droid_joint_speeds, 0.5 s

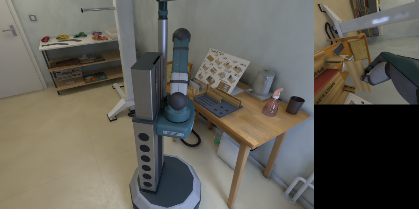R joints -96 30 99 -3 -49, 1 667 892, 41 46 -79, -69 72 6, 0, tips 15 40 124, 16 56 126, 6 45 62. Torso joints 499. Base. Camera 147 -781 1475, -21 80 -56, 97 24 -2

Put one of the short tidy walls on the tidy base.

[0.00, 0.03, 0.03, -0.07, 0.00, 1.00, 0.000, 0.000, 0.000, 0.000, 0.000, 0.000, 0.000, 0.000, 0.000, 0.000, 0.000, 0.000, 0.000]
